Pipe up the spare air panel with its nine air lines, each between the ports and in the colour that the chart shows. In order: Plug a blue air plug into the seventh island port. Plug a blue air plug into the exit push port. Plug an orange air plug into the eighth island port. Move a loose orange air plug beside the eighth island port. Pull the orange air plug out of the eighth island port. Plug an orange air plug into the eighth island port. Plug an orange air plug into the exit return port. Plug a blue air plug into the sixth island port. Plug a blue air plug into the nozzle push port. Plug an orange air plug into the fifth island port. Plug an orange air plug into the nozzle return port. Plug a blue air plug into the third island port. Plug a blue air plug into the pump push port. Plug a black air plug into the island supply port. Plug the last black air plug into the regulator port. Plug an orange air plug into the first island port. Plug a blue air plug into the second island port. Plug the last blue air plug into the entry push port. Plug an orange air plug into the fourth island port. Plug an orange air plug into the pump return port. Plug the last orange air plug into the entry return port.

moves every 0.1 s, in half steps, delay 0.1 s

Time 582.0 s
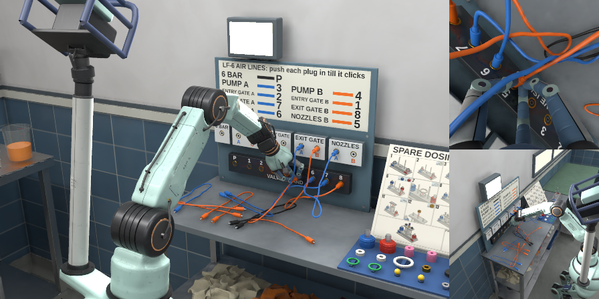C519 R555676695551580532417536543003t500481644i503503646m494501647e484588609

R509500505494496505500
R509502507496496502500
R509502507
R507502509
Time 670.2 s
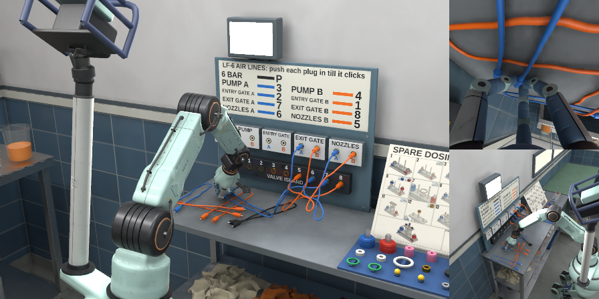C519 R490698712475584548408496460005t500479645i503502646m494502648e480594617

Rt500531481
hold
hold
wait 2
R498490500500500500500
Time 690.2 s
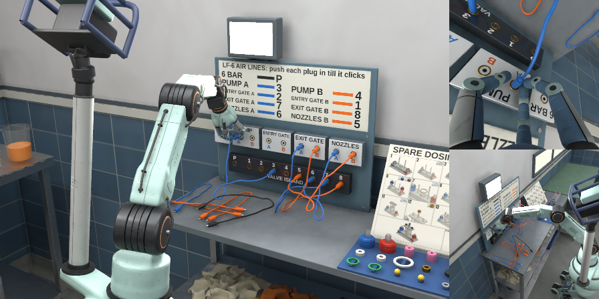C519 R502646729527584547414500551019t500463646i506504646m492504647e466586616

hold
hold
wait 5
R495488492
R488470481
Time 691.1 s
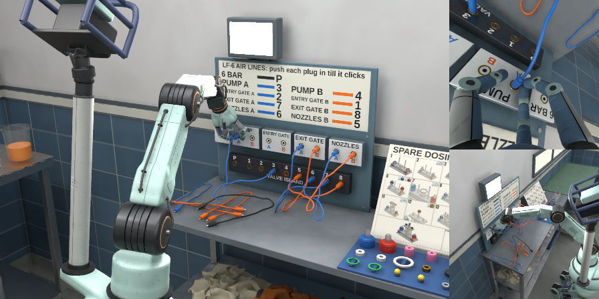C519 R502646729527584547414500551021t500461647i506504646m492504647e466586616

R474444464
R459432452500504500500
R446450447496520502500
R438480448492538505500
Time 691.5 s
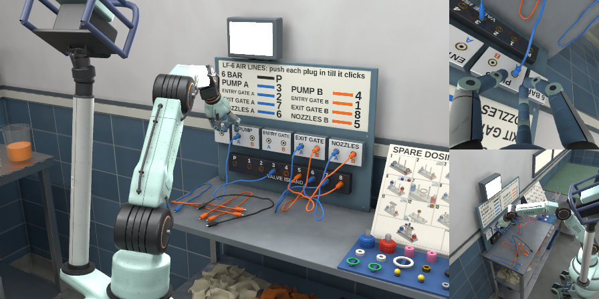C519 R494634719530584545417499556021t500461647i506504646m492504647e462576606

R443500458491556507500
R448506465491570509500
R453508469491576511500
R455510468491578513500
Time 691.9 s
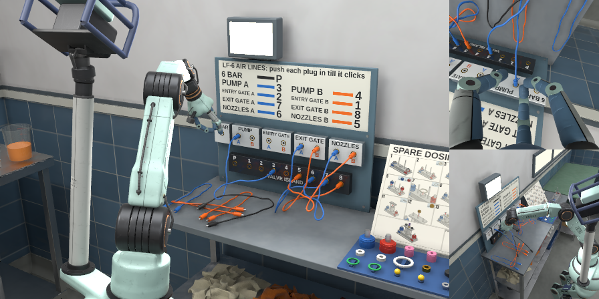C519 R484634711539588526446499584021t500461647i506503646m492504647e457576607

R461512468493582515500
R464514467496584517500
R470518467498582516500
R474524464500580516500
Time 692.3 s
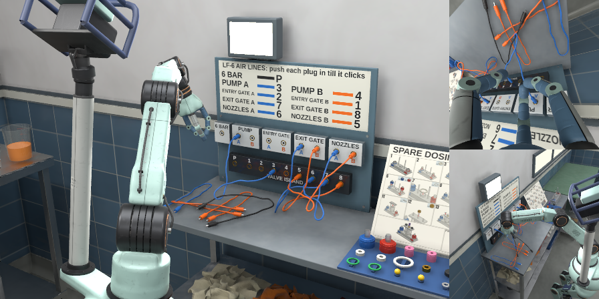C519 R476636703536593500503499600021t500461647i506503646m492504647e453584616

R478530464502578518500
R480532466504578518500
R482536466506578516500
R484538465508580515500
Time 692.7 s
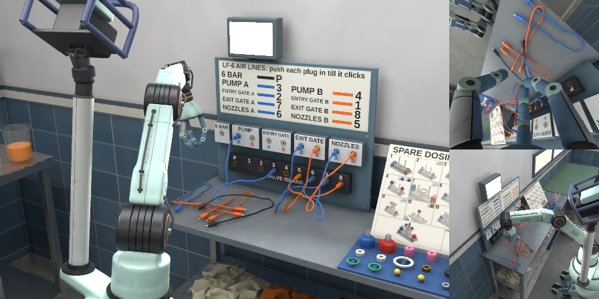C519 R470644694517597484564502577021t500461647i506503646m492504647e455586618

R487538467509578513500
R489540469507580509500
R491538475505580508500
R494540477503580506500
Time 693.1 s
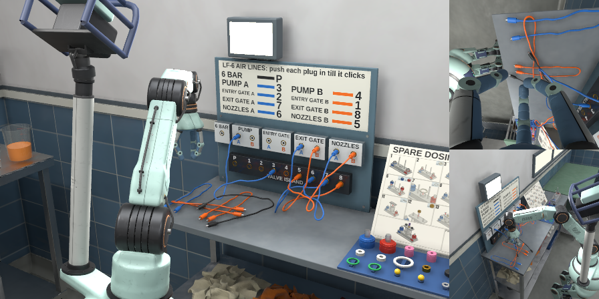C519 R467653688500599484596505528021t500461647i506503646m492504647e459581612

R496540478503580506500
R500540478503582506500
R500542478501582506500
R502542478503582506500
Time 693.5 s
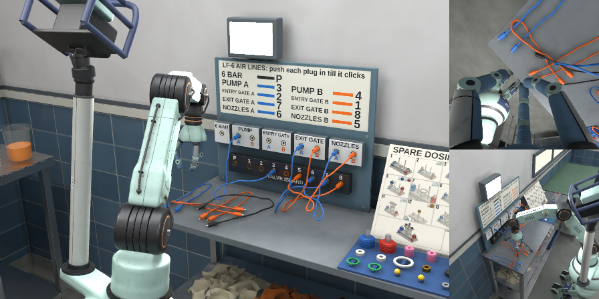C519 R466661684489599489596508475021t500461647i506503646m492504647e461578609

R502544478505582506500
R502548478505582506500
R502560482505582506500
R503570488504576504500
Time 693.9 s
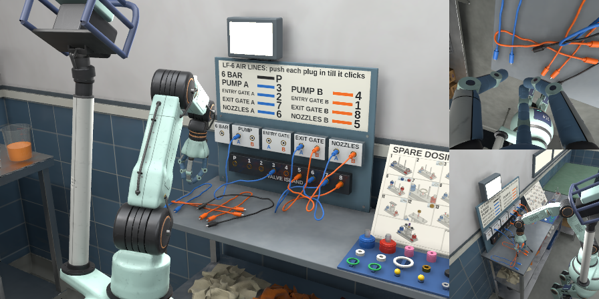C519 R466673679480598503557514419021t500461647i506503646m492504647e464574602

R503576494502562504500
R506578499500548504500
R506560501500526502500
R502538502
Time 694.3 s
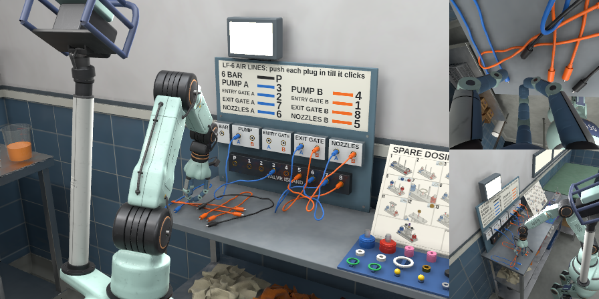C519 R467689679480598510525515404021t500461647i506503646m492504647e466576604

R500516500
hold
hold
R500516500
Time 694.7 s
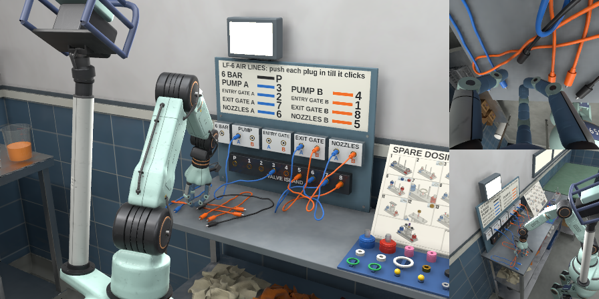C519 R467691679481598511525515404021t500461647i506503646m492504647e466577605

R500530502502502500500
R502530504
R504520504
R511510509
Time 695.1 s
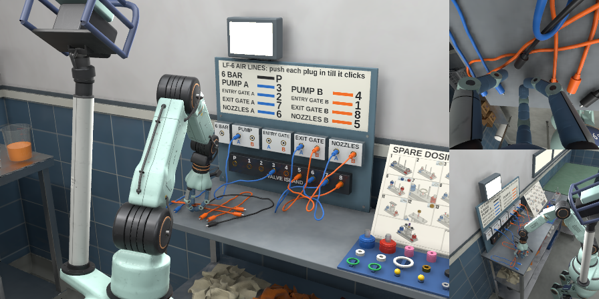C519 R467696679481597511524516404021t500461647i506503646m492504647e467579607

R516504514
R522502514
R523502510
R525502506
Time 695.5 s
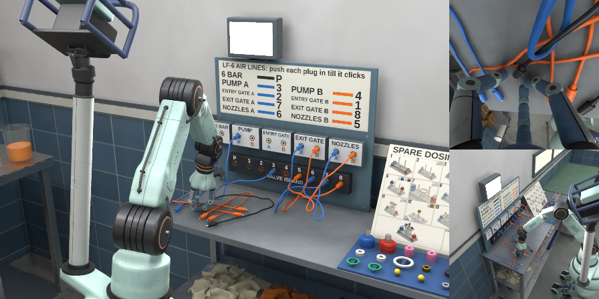C519 R472697682481597512524516404021t500461647i506503646m492504647e469581610

R527502505
R519502504
hold
hold
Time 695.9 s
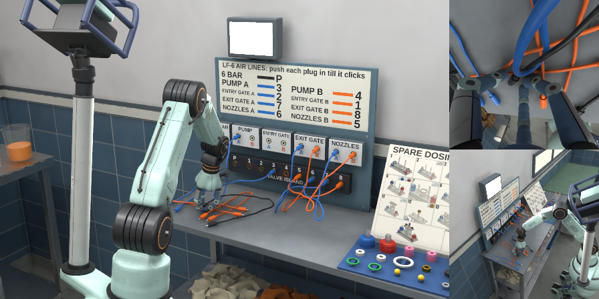C519 R475697683481597512524516404021t500461647i506503646m492504647e471583610

hold
Rt500505500i497499501m506497500
R498500502
R498500504t500505500i496498501m506497499
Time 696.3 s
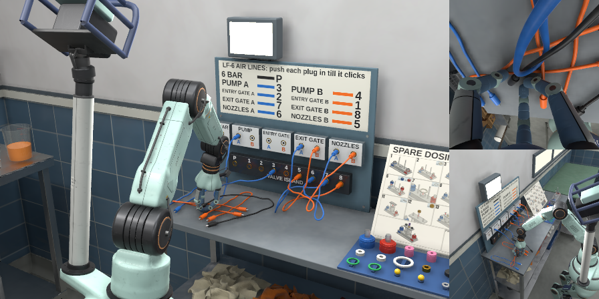C519 R475697683481597512524516404018t500463647i506503647m493503648e470583610

R499500506t500505500i494497499m507497498
R499498506t500505500
R498498504t500505500
R498500502t500506500
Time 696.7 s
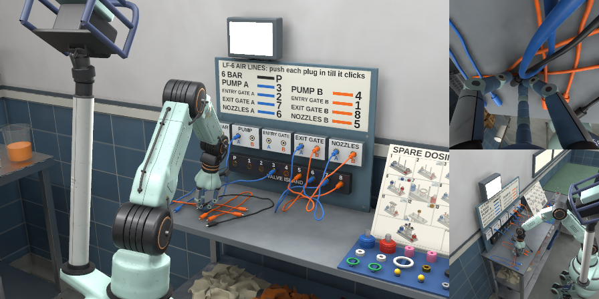C519 R475697684481597512524516404012t500469647i506501649m494501649e470583611

R498500502t500506500i494499498
R500500504t500506500
R500500502t500507497i486494492m515494491
Rt500521490i470484476m531484475
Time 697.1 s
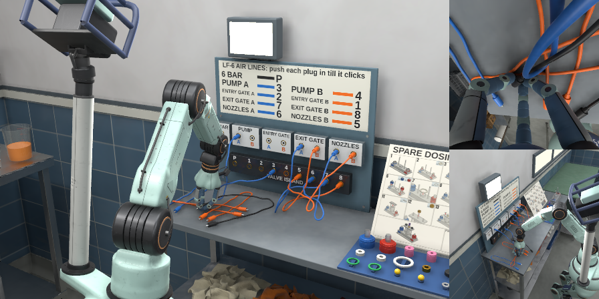C519 R475697685481597512524516404009t500475647i506502649m494502649e470583611

Rt500532481i459478457m542478456
Rt500534479i457477452m544477451
hold
hold
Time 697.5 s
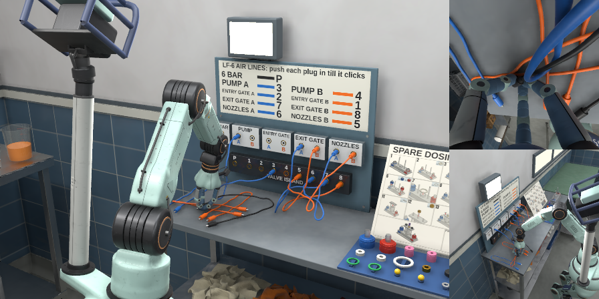C519 R475697685481597512524516404005t500477645i504500648m495500648e470583611

R500484500498500502500
R498466500496498504500
R494448499489486507500
R487436495477470508500
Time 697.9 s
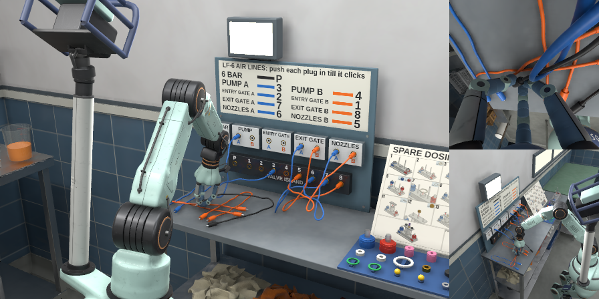C519 R474690684477597507528513405005t500478645i504501648m495500648e470582610

R486440503472450503500
R487452513473434495500
R490464519477424488500t500532481
R490472521482418486500
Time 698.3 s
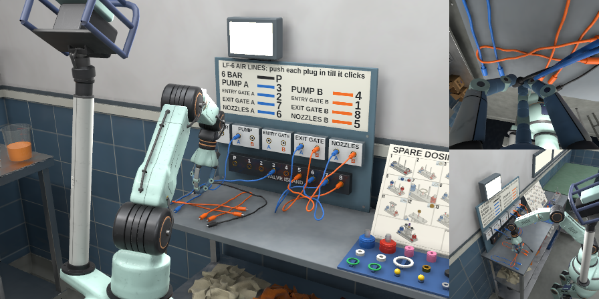C519 R472680685481597482561497421005t500478645i504501648m495500648e468587616

R488478521487416487500
R486482520491418489500
R486484518491416491500
R486486518489416495500
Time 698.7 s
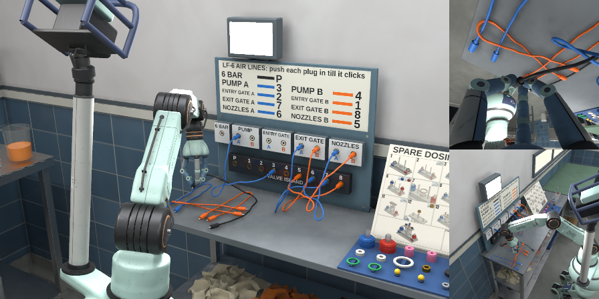C519 R470674689509595469597484480005t500478645i504501648m495500648e458595625

R484488520488418497500
R484492520486418497500
R482494524484418500500
R483496526484420502500
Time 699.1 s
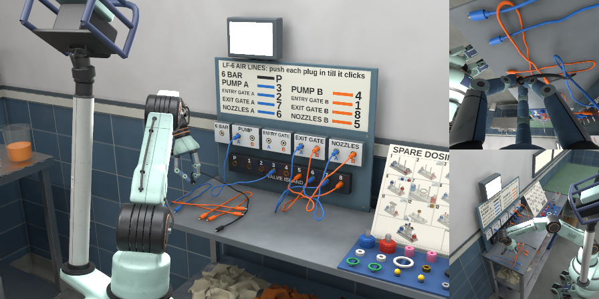C519 R467672694530591471590484541005t500478645i504501648m495500648e451597627

R485496530482420502500
R487496531482422502500
R487496533482422502500
R489498531484420502500
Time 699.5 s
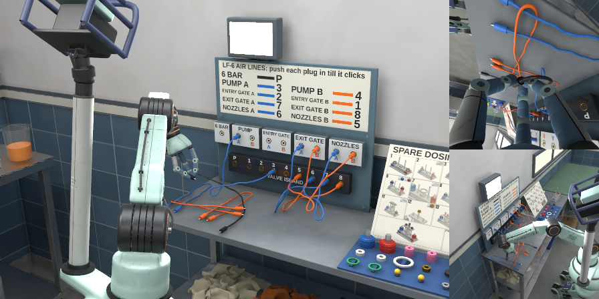C519 R465671701542589481551494586005t500478645i504501648m495500648e446599629

R493498531484420500500
R499498530484420500500
R505500530485420495500
R511502529487418491500
